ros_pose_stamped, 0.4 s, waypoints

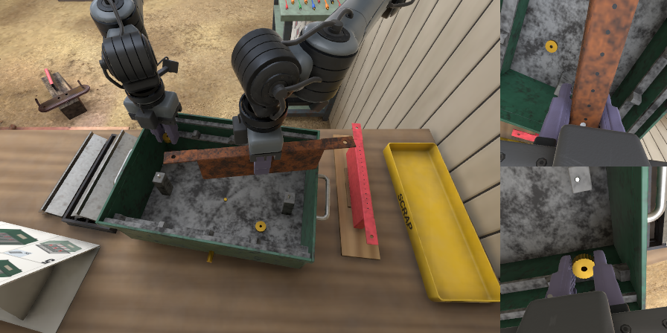R 209 -209 169, 0 0 -100, -8 -100 0, 24. L 299 15 231, 0 -1 -100, -98 -19 0, 28. Base. Camera 558 24 640, -51 -6 -86, -9 100 -1
right_pose: {position: {x: 0.2088, y: -0.2094, z: 0.1694}, orientation: {x: -0.999, y: 0.042, z: 0.000, w: 0.000}}
right_gripper: {position: 0.0237}
left_pose: {position: {x: 0.2988, y: 0.0151, z: 0.2310}, orientation: {x: 0.773, y: -0.635, z: 0.002, w: 0.003}}
left_gripper: {position: 0.0284}
base: {forward: 0.0000, left: 0.0000, turn_left: 0.000}

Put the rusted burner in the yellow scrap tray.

right_pose: {position: {x: 0.2092, y: -0.2097, z: 0.1696}, orientation: {x: -0.999, y: 0.042, z: 0.000, w: 0.000}}
right_gripper: {position: 0.0000}
left_pose: {position: {x: 0.2926, y: 0.1448, z: 0.2337}, orientation: {x: 0.890, y: -0.457, z: 0.002, w: 0.001}}
left_gripper: {position: 0.0000}
base: {forward: 0.0000, left: -0.0001, turn_left: 0.000}
